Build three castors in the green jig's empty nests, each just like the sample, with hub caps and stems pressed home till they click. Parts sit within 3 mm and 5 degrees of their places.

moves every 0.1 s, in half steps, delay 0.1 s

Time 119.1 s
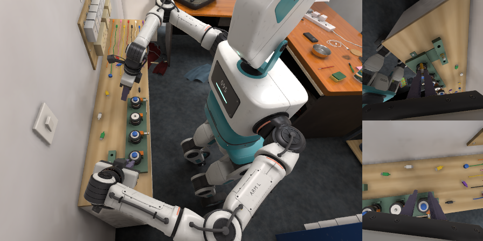C556 R453680403471596504515500599035e498607471 L475682318512584552404495529010e537624255

R447520592502500506500 L581524522445558513500
R445518591 L555520521449558520500
R445518591500500504500 L533520522456556532500
R448520590502500504500 L515518523464556542500
R448518590502500506500 L505516526468558546500
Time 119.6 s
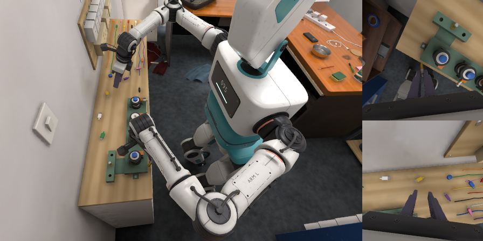C556 R438685428468595504515500599035e508613483 L495689324507600499433505574010e531614262

R447518592 L499514528470558547500
R447518592500500506500e515504513 L493512528470556547500e472480549
R450518586 L491512528470554545500
R461520566502502504500 L487512523476544535500
R474522543 L485514517485530523500
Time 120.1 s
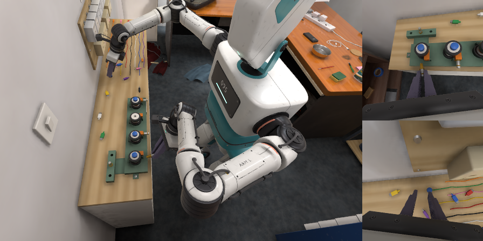C556 R424690453464593505514501599035e512615487 L494692331457588479477512597010e523609274

R489514517502500502500 L490510507491516512500
R498504504
L500500500
R500500500
hold
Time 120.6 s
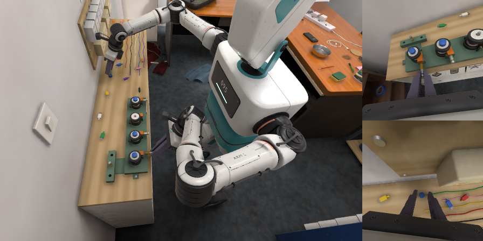C556 R421693458463593506515500599035e512617487 L492694333445581480490517598010e521610278

L494502498500498502500
L488502495
L486502495500500502500
L484500497
L480500497
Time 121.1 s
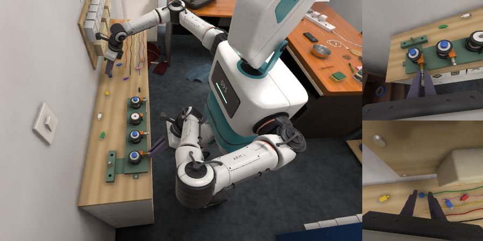C556 R421693458463593506515500599035e512617487 L490695333444580480489517598010e521610278

L472502495
L462504492
L472508495e500498502
L472510493
L468512490
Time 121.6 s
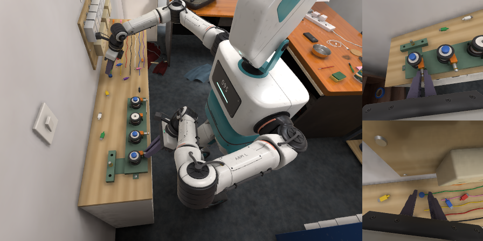C556 R421693458463593506515500599035e512616487 L485695333445581480489517598010e522610277

L470512491
L474510491
L484506493
L496502496
L506500498
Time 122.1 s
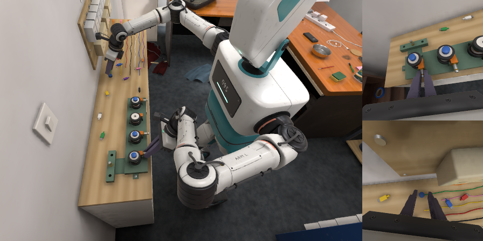C556 R421693458463593506515500599035e512616487 L485695332445581480489517598010e522610277

L512500499
L512500499
hold
hold
R500510500 L498500500
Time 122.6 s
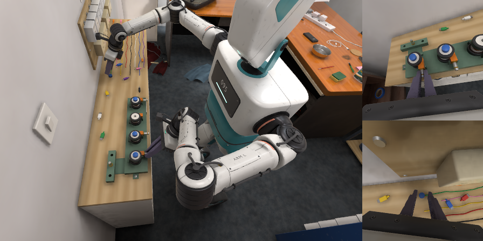C556 R421693458463593506515500599035e512616487 L486695332443580480489517598010e521610277

R500522498 L494500500500498498516
R500532498 L492498500
R498534500 L496500500500500500500
R498526500
R500514500
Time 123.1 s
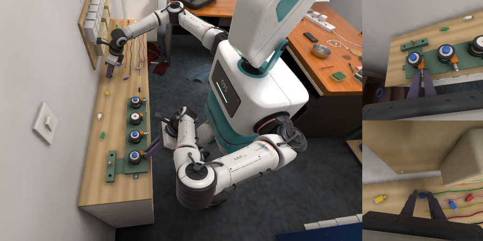C556 R421700458463593506515500599035e511618486 L485695332444580480489517598017e521610277

hold
hold
R500500498500500500465
hold
hold
hold
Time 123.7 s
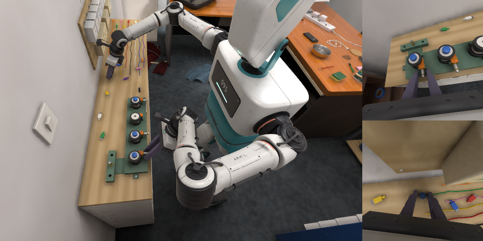C556 R421701458463593506515500599035e511618486 L485695332444580480489517598026e521610277

hold
hold
hold
hold
R502476498 L500474498
R506454490 L496446498e512458493
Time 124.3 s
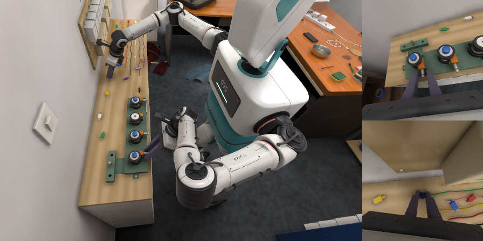C556 R421701458463593506515500599021e511618486 L485695332444580480489517598026e521610277

R522448465500498500500 L482424491
R537456438500494500500 L469420484502496498500
R546468420500492500500 L469444484519482487500
R548482412500492498500e490486492 L477476489537468476500
R551488408500492498500e487482487 L478494493548458470500
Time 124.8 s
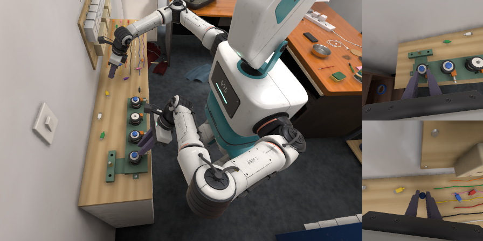C556 R429689444462593504511500599021e513616488 L480678329451586483481509598026e527601271

R552488410500492498500 L478500495550454466500
R552488410498492500500 L476502493552452465500
R550486410498492500500 L468500492554452467500
R550488410500490498500 L464504490554452467500
R550488410500490498500 L460504490552454467500
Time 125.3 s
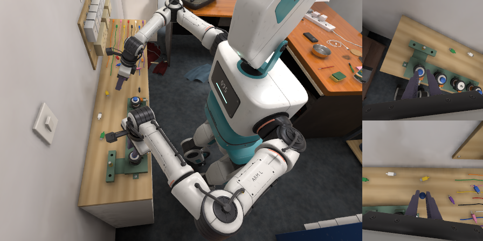C556 R443686419462592501503500600021e508613483 L473677328483598514438478576026e532609261

R552488410500492498500 L456504490552454467500
R552488410500492500500 L454502492552452467500
R553486408498492500500e463480444 L452500490552452467500e498542504
R552486410498492498500 L454500492552452467500
R550488410500490498500 L460500494552452467500
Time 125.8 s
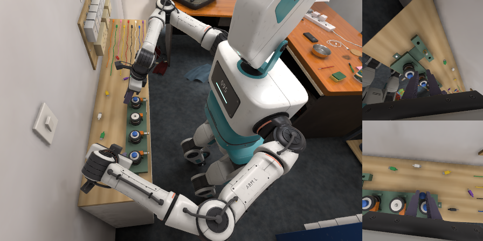C556 R457682394462593498496500600021e498609470 L460678325498583556406479528026e532622260

R548490416500490500500 L464502494550454468500
R537498434 L464512490541462474500
R526508457498496500500 L466526490529472481500
R511508479 L474540493514486491500
L484546495504496498500
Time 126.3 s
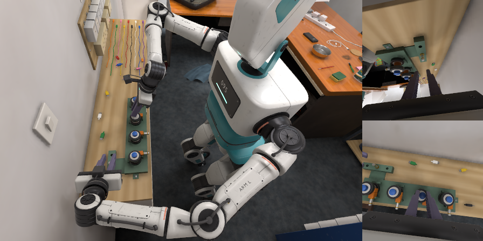C556 R467681377463593496489500599021e490607454 L451682323492558581401500490026e532635263

L492532498
hold
hold
hold
R500504500 L500500500
R500506500
